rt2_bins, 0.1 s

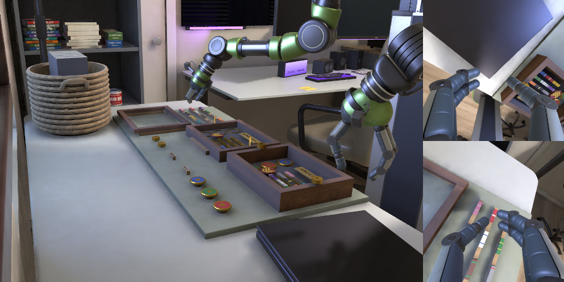R 171 -745 821, -25 -58 -78, -94 -5 33, 14, tips 0 -16 146, 12 14 147, -12 15 147. L 564 65 889, -1 0 -100, 8 -100 0, 47, tips 0 32 145, 12 -32 147, -12 -32 147. Base. Camera 1313 333 1196, -72 -61 -33, -66 75 2

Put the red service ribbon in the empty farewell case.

0 128 127 124 128 129 127 229 128 128 128 128 128 128 128 128 128 128 128 128 128 128 128 160 128 128 128 128 128 128 128 128 128 128 128 128
